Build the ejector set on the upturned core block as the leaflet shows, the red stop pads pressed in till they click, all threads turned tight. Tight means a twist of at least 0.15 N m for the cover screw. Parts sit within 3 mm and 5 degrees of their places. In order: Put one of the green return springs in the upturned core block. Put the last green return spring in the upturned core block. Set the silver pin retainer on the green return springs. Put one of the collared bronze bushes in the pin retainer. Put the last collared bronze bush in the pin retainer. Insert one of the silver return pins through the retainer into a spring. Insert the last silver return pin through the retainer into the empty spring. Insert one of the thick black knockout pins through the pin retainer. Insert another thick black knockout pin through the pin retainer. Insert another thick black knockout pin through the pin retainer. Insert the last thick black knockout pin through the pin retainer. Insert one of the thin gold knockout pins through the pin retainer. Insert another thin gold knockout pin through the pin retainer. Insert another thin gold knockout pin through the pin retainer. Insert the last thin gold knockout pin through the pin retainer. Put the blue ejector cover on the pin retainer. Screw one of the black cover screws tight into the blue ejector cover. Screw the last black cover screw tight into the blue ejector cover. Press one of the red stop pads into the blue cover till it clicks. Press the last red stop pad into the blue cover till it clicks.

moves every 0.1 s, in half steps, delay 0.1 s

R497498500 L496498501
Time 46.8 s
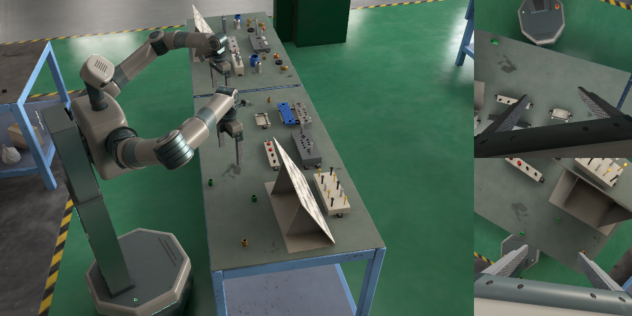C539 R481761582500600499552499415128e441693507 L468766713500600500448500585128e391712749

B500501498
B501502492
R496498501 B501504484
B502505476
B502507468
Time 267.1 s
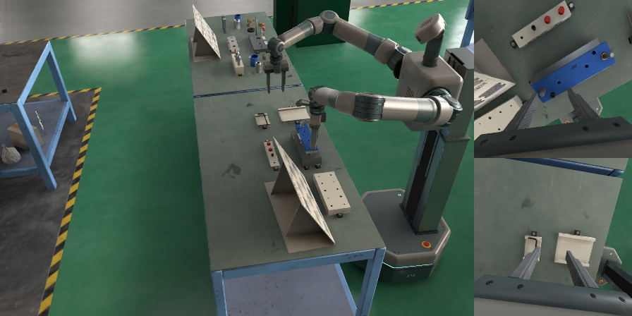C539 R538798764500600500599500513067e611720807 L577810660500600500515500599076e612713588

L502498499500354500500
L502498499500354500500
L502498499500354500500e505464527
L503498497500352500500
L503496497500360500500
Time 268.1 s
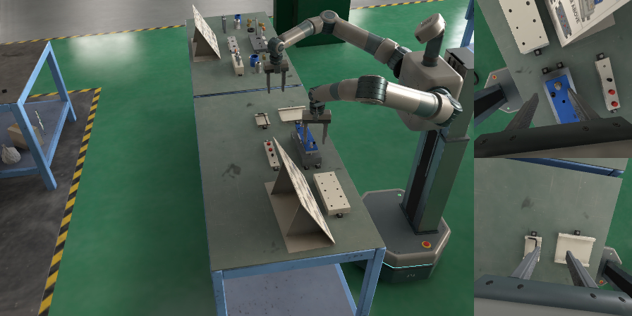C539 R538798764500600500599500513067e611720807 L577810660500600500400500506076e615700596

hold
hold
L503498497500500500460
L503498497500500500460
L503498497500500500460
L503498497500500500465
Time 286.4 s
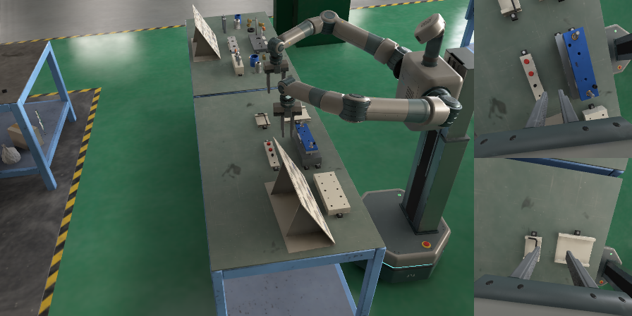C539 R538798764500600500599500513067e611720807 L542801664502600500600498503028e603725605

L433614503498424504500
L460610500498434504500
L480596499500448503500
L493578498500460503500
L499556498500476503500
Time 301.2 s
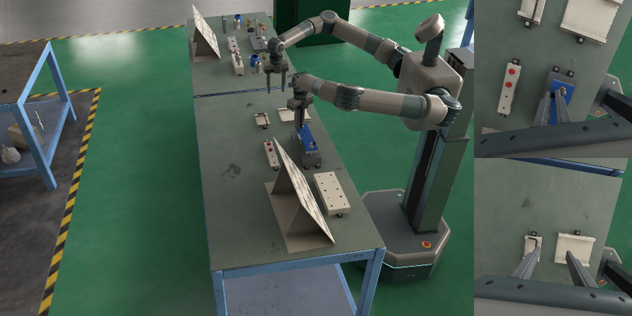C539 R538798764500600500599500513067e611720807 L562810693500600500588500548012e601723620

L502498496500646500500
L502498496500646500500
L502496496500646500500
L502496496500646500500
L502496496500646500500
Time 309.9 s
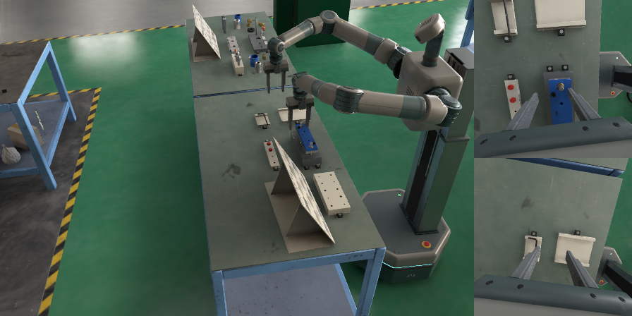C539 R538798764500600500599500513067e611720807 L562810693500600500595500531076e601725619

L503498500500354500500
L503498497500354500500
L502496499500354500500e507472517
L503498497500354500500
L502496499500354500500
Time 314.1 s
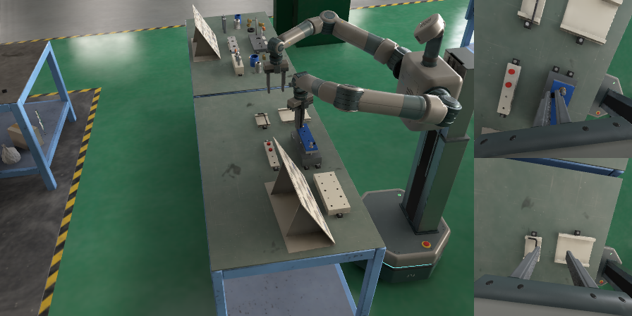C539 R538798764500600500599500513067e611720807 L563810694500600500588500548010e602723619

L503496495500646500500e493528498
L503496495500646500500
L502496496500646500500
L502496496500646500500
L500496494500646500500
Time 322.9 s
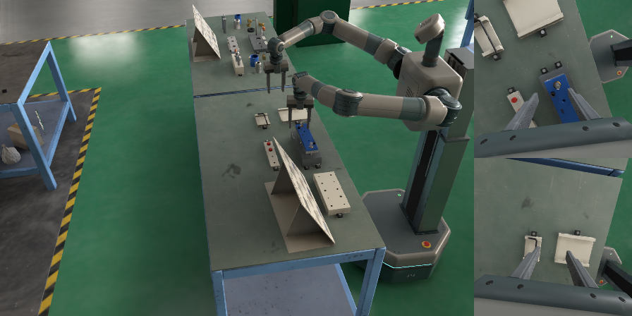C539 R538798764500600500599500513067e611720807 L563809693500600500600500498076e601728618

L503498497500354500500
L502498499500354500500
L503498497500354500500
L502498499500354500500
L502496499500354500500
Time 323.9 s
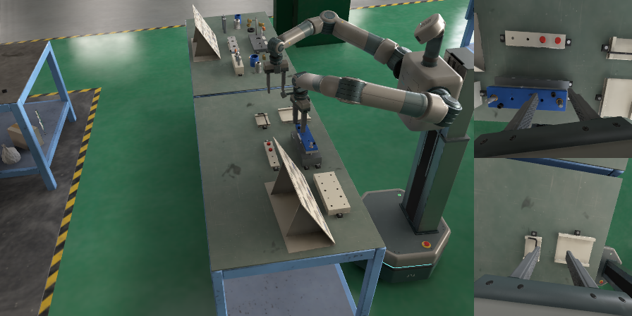C539 R538798764500600500599500513067e611720807 L563809693500600500457500590076e604715623

L502496499500354500500
L502496499500358500500
L502496499500394500500
L503498497500438500500
hold
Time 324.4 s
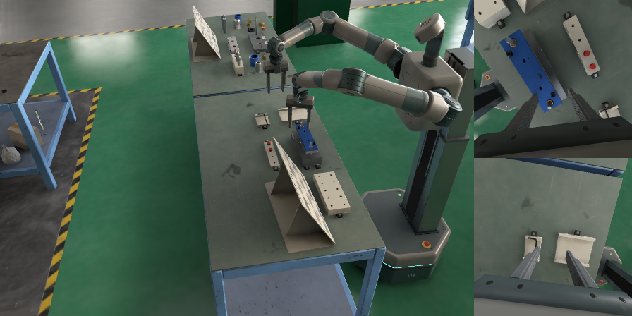C539 R538798764500600500599500513067e611720807 L563809693500600500401500516076e606709627

hold
hold
hold
L502498499500500500460
L502498499500500500460
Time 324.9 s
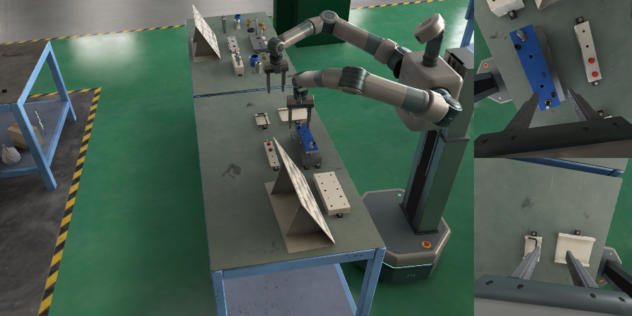C539 R538798764500600500599500513067e611720807 L563809693500600500400500505076e606708628

L502498499500500500460
L503498500501500502462
hold
L502498499
L502498499500522500500
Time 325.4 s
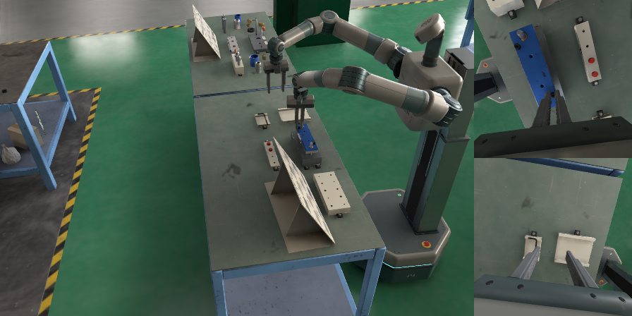C539 R538798764500600500599500513067e611720807 L563809693500600500400500504011e606708628

L502498499500564500500
L502498499500604500500
L503498497500630500500
L503498497500642500500
L503498497500646500500
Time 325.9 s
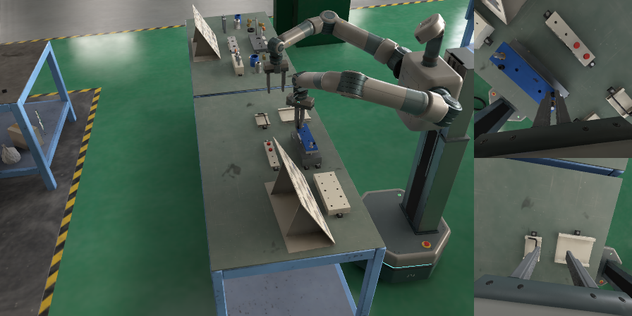C539 R538798764500600500599500513067e611720807 L563809693500600500417500556010e605711625

L503498497500646500500e488538484
L503498497502646499500
L503498497502646499500
L503498497502646499500
L503498497500646500500
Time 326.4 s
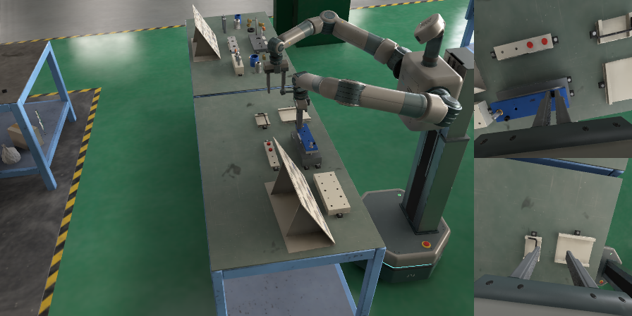C539 R538798764500600500599500513067e611720807 L562809693500600500504500600010e603718622

L503498497500646500500
L503498497500646500500e493530492
L503498497502646499500
L503498497502646499500
L503498497502646499500
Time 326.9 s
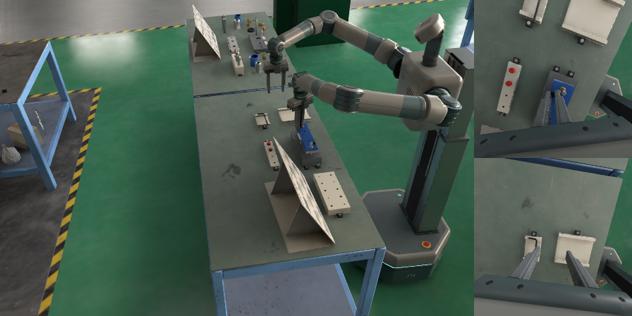C539 R538798764500600500599500513067e611720807 L563809693500600500587500550010e601724619

L503498497500646500500
L502498496500646500500
L502498496500646500500e496522501
L502498496500648500500
L503498497500634500500
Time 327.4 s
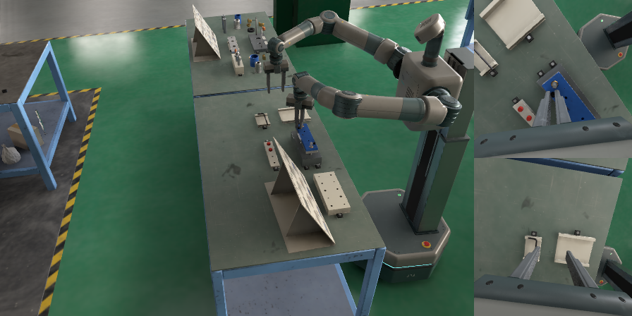C539 R538798764500600500599500513067e611720807 L563809693500600500588500453011e600730617

L503498500500472500500
L504498499
hold
hold
hold
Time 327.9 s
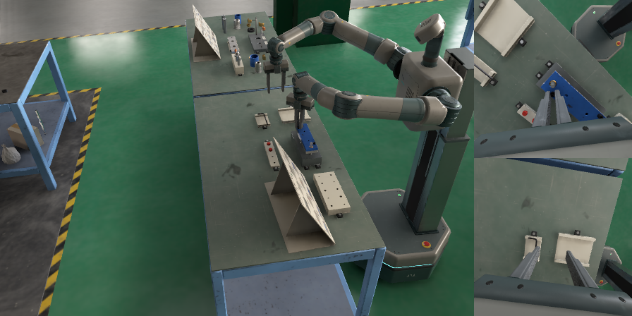C539 R538798764500600500599500513067e611720807 L563809693500600500587500452011e600730617

L503498497500502500510
L503498497500510500505
hold
L503496497
L503484497500504500500
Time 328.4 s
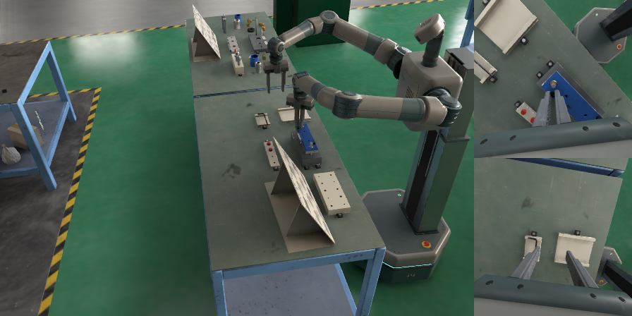C539 R538798764500600500599500513067e611720807 L562809693500600500588500452011e600730617

L503470497
L503456500
L503454500
L503466500
L502480499
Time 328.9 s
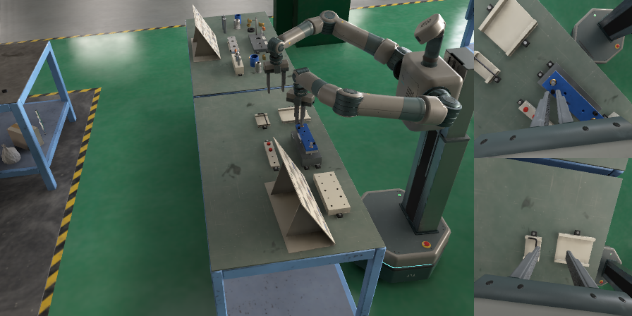C539 R538798764500600500599500513067e611720807 L563803693500600500587500451016e601727617

hold
hold
hold
R500504476500500500465 L510494478500500500514
R496510450 L516492454
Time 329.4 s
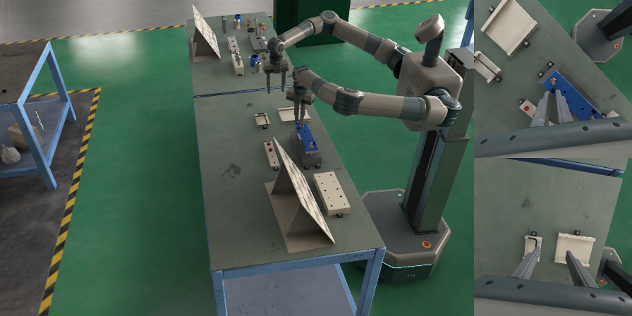C539 R538798764500600500599500513064e611720807 L562802693500600500587500451016e601726618

R490522410 L524488415
R487528379 L532486384
R484536357e440514401 L539484359e534486366
R483538347e438516390 L544482347e546486359
R482540346e441520381 L549482343e555488356
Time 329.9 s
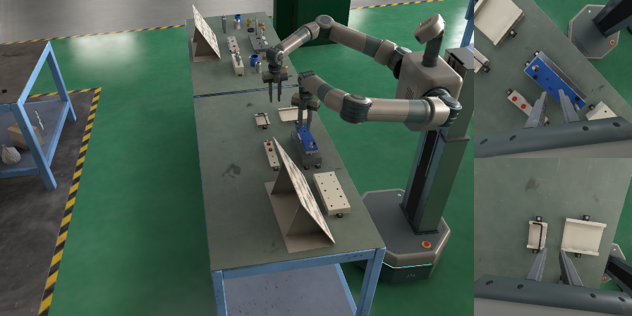C539 R535803745501600500599499513032e604722796 L568800674500600500587500451030e604724601

R482544343 L549484340e563496357
R481544344 L549484340e572500360
R482546343 L549486337e578504365
R481546344 L549488337e587508368
R482548346 L548488339e594512373
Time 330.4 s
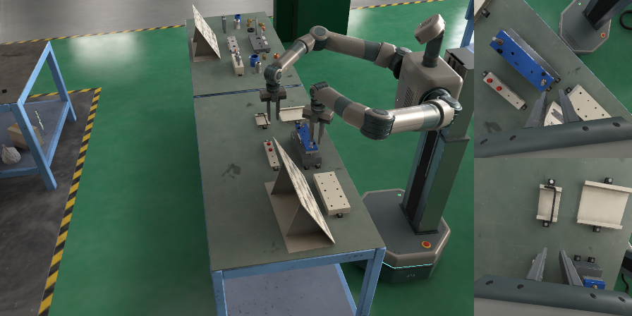C539 R531812714501600501599499513032e593726772 L577797643499600500587501451030e618722572

R483550353 L549490343e597516383
R484548360 L547492350e598520393
R487548379 L542496365e591520410
R490546397 L536500383e580518427
R492544427 L531504404499500498500
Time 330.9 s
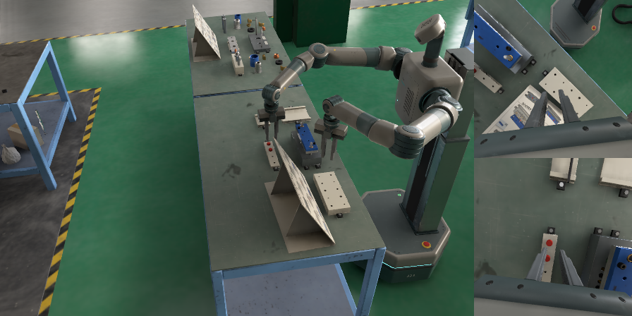C539 R527822685501600501599499513032e589736743 L585796612500600501587501451030e638725548

R495542451 L523508426
R497536476 L518510450
R499528490 L512510471
R502518499 L507508486
hold
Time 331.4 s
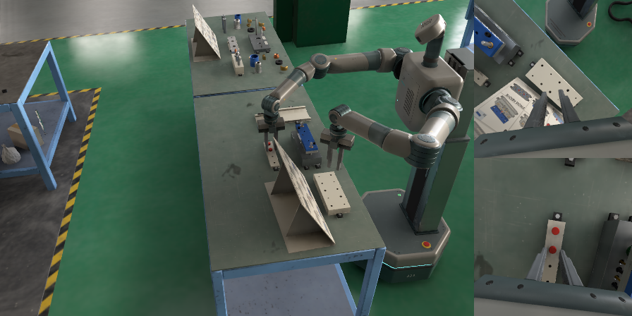C539 R526830677501600501599499513032e589744731 L589798599500600501587500451030e649728539

hold
hold
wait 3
R502496506 L501496504
L501496507
R501498507
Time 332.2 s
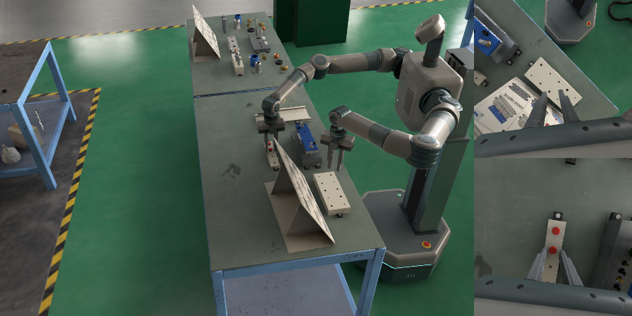C539 R526831677501600500599499513032e589744731 L589798599500600500587500451030e649729538

R502498506
hold
hold
R503498503500500500468
hold
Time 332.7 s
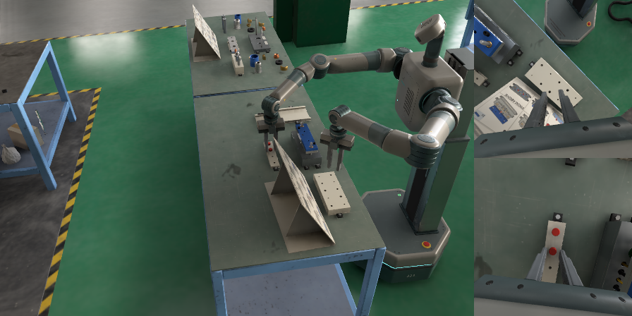C539 R526831677501600500599499513032e589744732 L589798599500600500587500451030e649729539

hold
R504498502
hold
R504482502
R507458502
R529428496
R555404489
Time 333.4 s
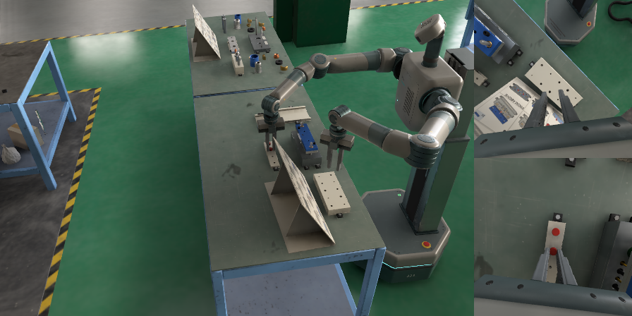C539 R526829677501600501599499513018e589743732 L589798599500600500587500451030e649729539

R592398481
R619400473
R640412468
R650426467e519414528
R647442467
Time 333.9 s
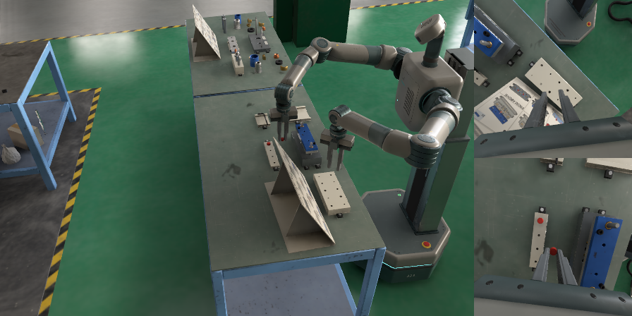C539 R543811673499600500599501513018e591726741 L589798599500600500587500451030e649729539

R635460472
R614480475
R589500480
R560514487
R534522494
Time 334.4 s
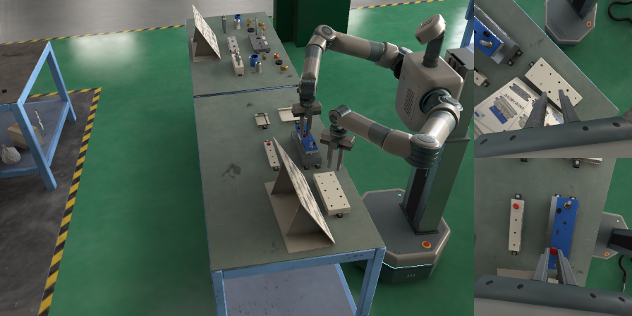C539 R567803667500600500599500513018e594714744 L589798599500600500587500451030e649729539

R516518500
hold
hold
hold
hold
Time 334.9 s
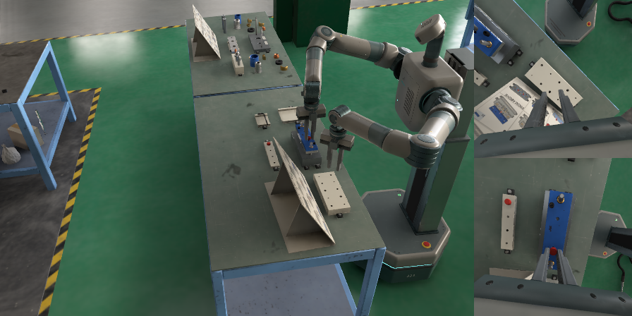C539 R571806666500600500599499513018e594714744 L589798599500600500587500451030e648729539

R501502504
R500506506
R501508507
R500506506
R501506504
R503508503
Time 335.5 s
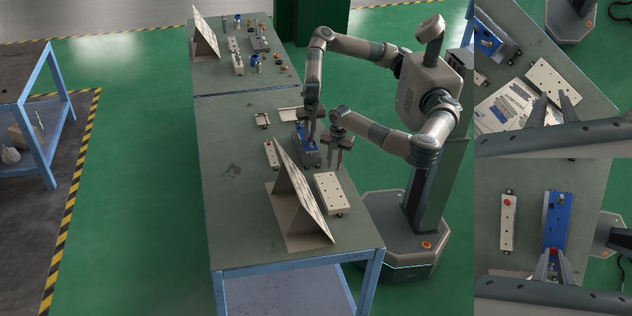C539 R571808666501600500599499513018e593715744 L589798599500600500587500451030e649729539

R503512503
R501514502
R501514502
R501514502
R501518502
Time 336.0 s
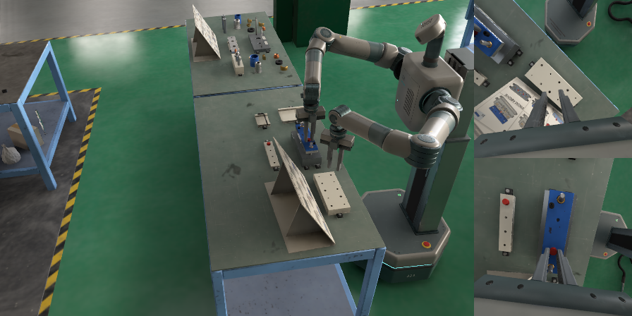C539 R571810666501600500599499513018e593716744 L589798599500600500587500451030e649729539

R501522502
R503526503
R500498503500500500500
R501496502
hold
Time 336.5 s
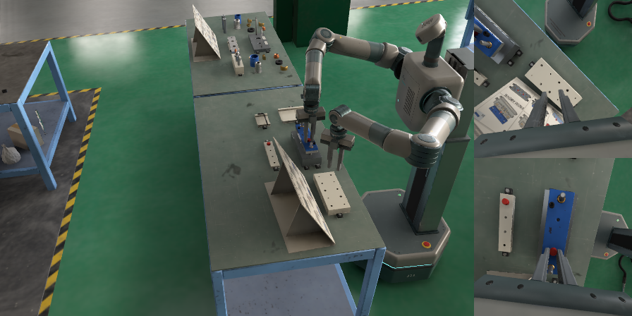C539 R571811666500600500599500513019e593717744 L589798599500600500587500451030e648729539

hold
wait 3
R503494503
hold
hold
R503498503
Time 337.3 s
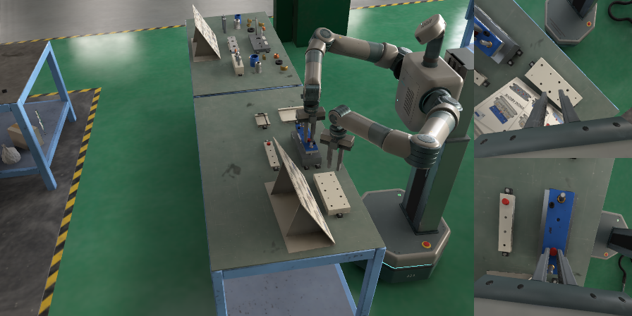C539 R571811666500600500599500513019e593717744 L589798599500600500587500451030e649729539

hold
hold
hold
R503498503500500500513
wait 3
R501496502
R500480503
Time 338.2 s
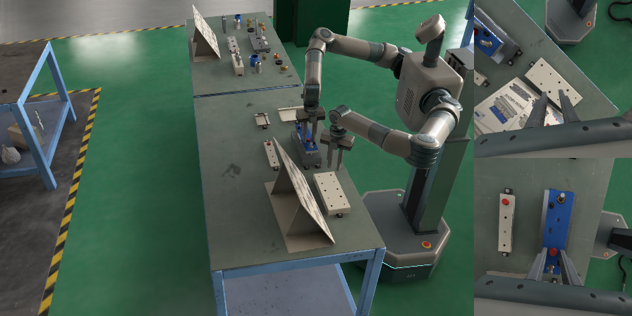C539 R571810667500600500599500513032e593717744 L589798599500600500587500451030e649729539

R497460503
R475436514
R447424530
R412428548
R385442563
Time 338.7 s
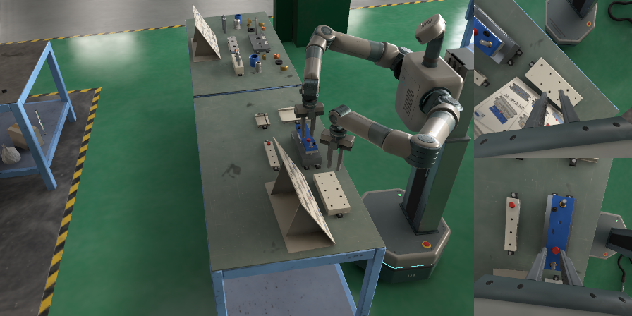C539 R568803668500600500599500513032e594714746 L589798599500600500587500451030e649729539

R368470571
R362498573
R365530573e482560489
R374560568e482572479
R393590559500500503500e480582475
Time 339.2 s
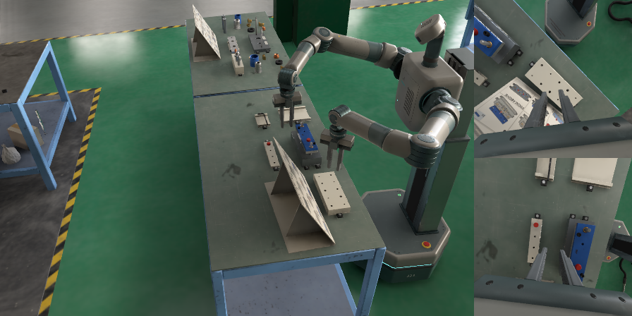C539 R542797681501600500599499513032e592719748 L589798599500600500587500451030e649729539

R413612547
R440620534
R462616523
R479600513
R492584507
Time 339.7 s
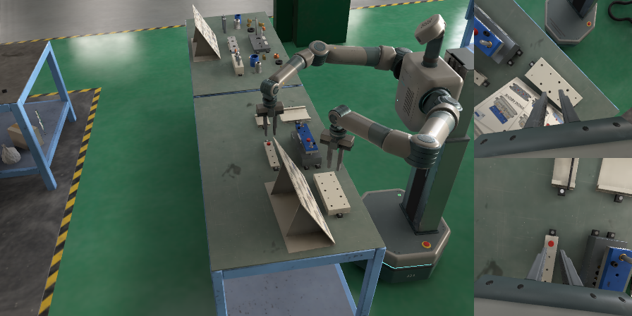C539 R525818690501600500599499513032e589735744 L589798599500600500587500451030e649729539

R498560504
R503542503
R501522502
hold
hold
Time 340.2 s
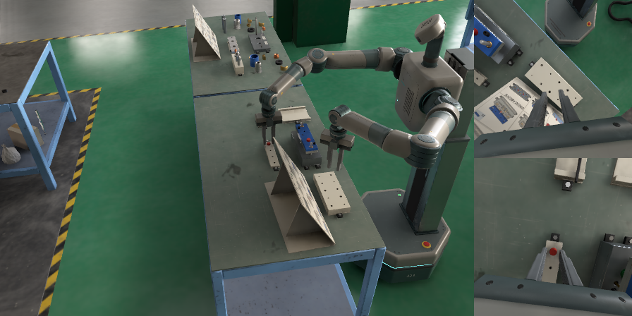C539 R524830690500600500599500513032e588743743 L589798599500600500587500451030e649729539

hold
hold
R503498503500500500468
hold
hold
hold
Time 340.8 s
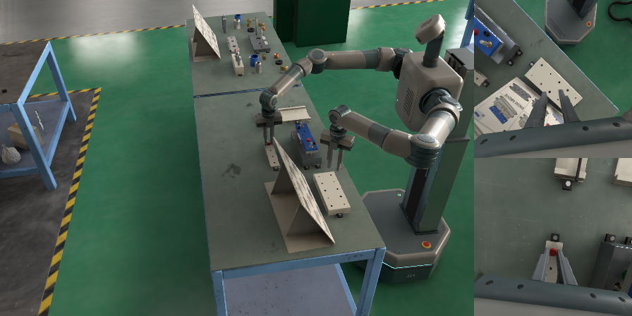C539 R524831690500600500599500513019e588743743 L589798599500600500587500451030e649729539

R504490502
R504468502
R513436502
R534404499
R564384497
R600384495e519400561
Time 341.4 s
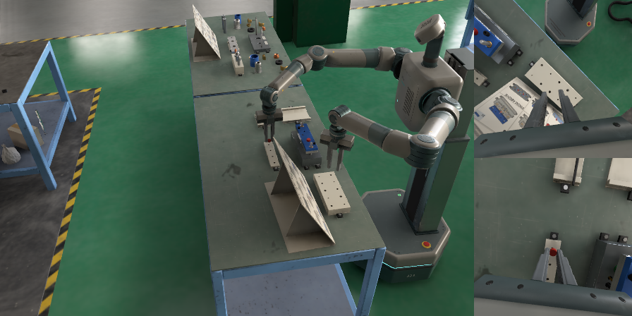C539 R525824690500600500599500513018e588738745 L589798599500600500587500451030e649729539

R628396494
R648418493
R654440493
R645462493
R628484494e518462530
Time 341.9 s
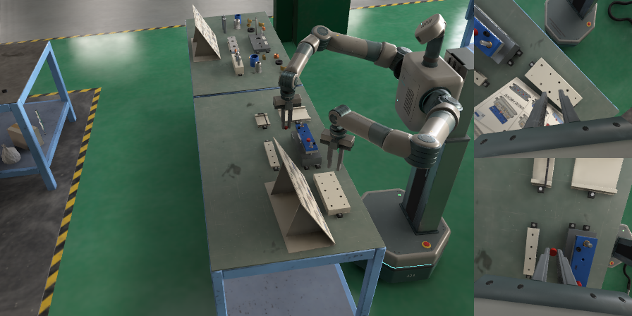C539 R548804688498600500599502513018e593719759 L589798599500600500587500451030e649729539

R602504496
R574518496
R544524499
R521522500
hold
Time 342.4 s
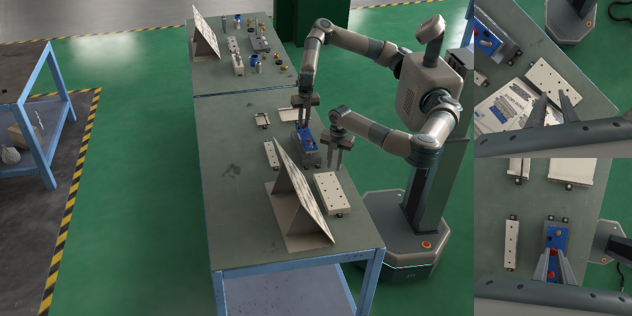C539 R568804687499600500599500513018e596713764 L589798599500600500587500451030e649729539

R504508502
hold
R503500503
hold
hold
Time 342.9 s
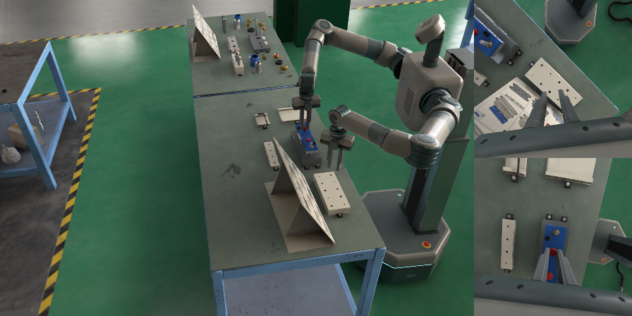C539 R568806687500600500599500513018e595714764 L589798599500600500587500451030e649729539

R503502503
R503506503
R504510505
R503512503
R503514503
R503514503
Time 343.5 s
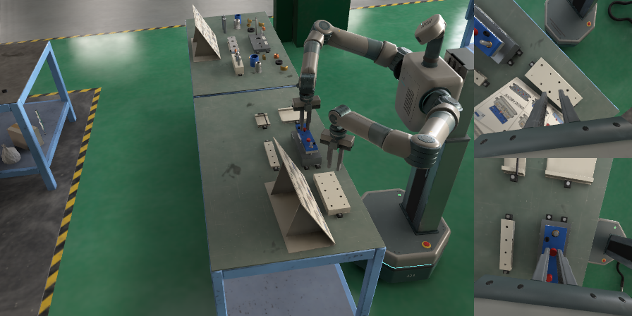C539 R568808687500600500599500513018e595715764 L589798599500600500587500451030e649729539

R503514503
R503514503
R503516503
R503522503
R503526503
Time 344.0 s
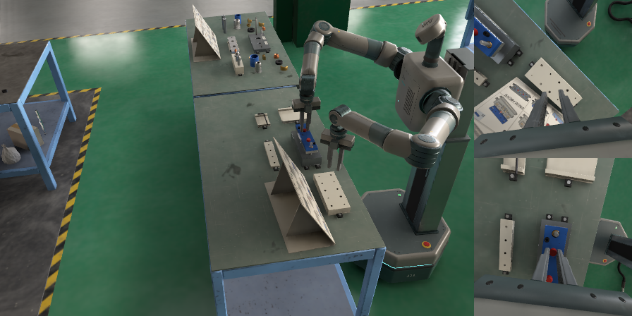C539 R568810687499600500599501513018e595716764 L589798599500600500587500451030e649729539

R500500503500500500500
R503496503
hold
hold
R503494503500500500500
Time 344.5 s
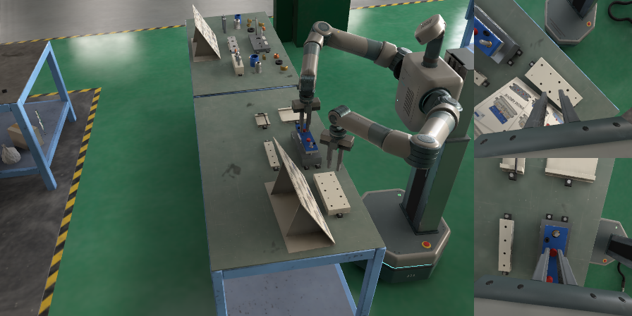C539 R568810687500600500599500513019e594717764 L589798599500600500587500451030e649729539

hold
hold
hold
hold
hold
R503498503
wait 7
R503498503500500500513
hold
hold
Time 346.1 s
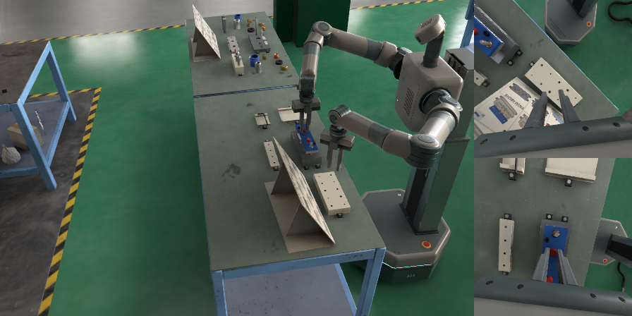C539 R568810687500600500599500513020e594717764 L589798599500600500587500451030e649729539

hold
hold
R501484502
R503462503
R502436506
R503418513
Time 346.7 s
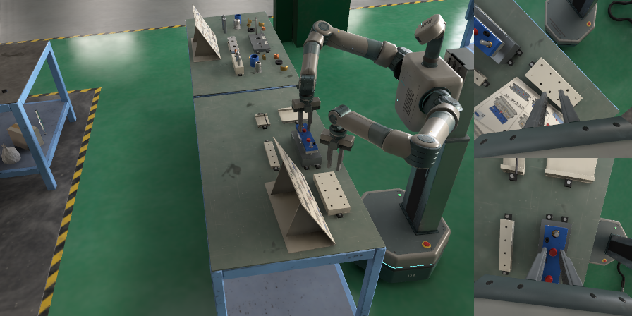C539 R568809687500600500599500513032e595716764 L589798599500600500587500451030e649729539

R506404534
R508396564
R511400594e543452582
R514410613
R514426616
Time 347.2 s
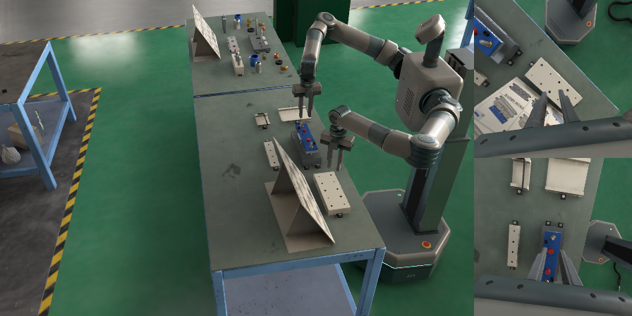C539 R569790695499600500599501513032e600707773 L589798599500600500587500451030e649729539

R514442607
R512456593
R511468576
R508478557
R506484540
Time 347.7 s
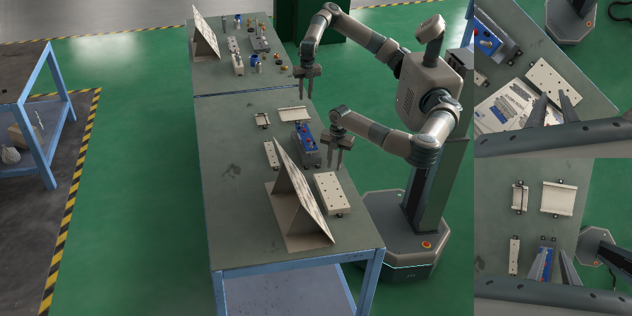C539 R571779715499600499599501513032e609703791 L589798600500600500587500451030e649729539

R505490524
hold
hold
hold
R501498502
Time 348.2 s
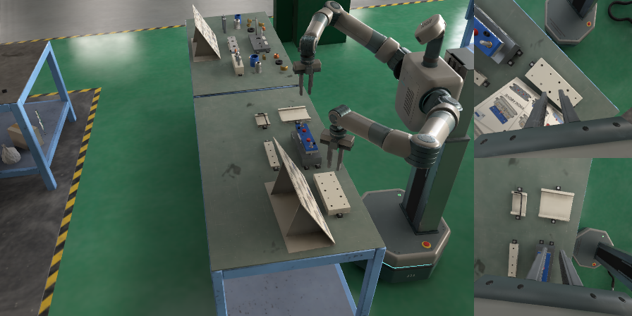C539 R572777720500600500599500513032e611703795 L589798600500600500587500451030e649729539

hold
hold
hold
hold
hold
